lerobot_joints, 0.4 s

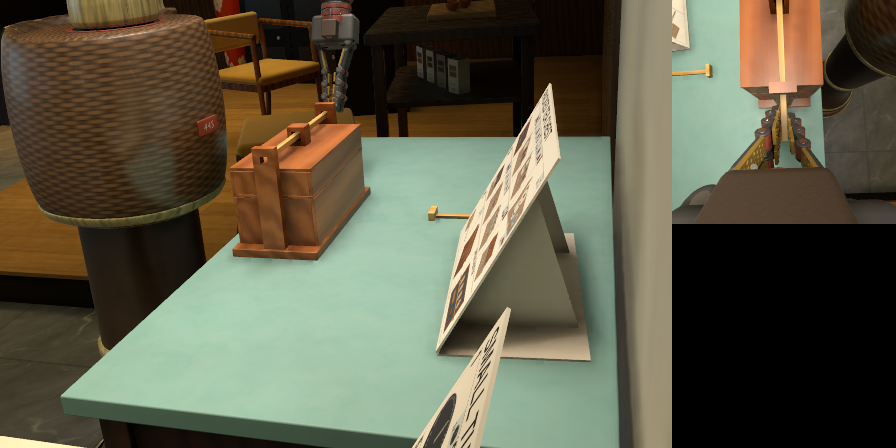R joints -56 37 23 107 153 -33 -15, 314 303 968, 5 -38 -92, -99 -13 0, 9. Torso joints 437. Base. Camera 1029 -1159 1313, -42 84 -35, 90 42 -9
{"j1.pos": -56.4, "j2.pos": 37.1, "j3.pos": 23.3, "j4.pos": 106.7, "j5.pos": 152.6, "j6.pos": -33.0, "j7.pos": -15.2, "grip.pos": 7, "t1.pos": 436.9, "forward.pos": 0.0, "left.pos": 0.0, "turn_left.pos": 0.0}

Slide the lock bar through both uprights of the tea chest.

{"j1.pos": -55.8, "j2.pos": 36.6, "j3.pos": 23.7, "j4.pos": 107.3, "j5.pos": 151.6, "j6.pos": -32.5, "j7.pos": -14.8, "grip.pos": 0, "t1.pos": 436.9, "forward.pos": -0.1, "left.pos": 0.0, "turn_left.pos": 0.0}
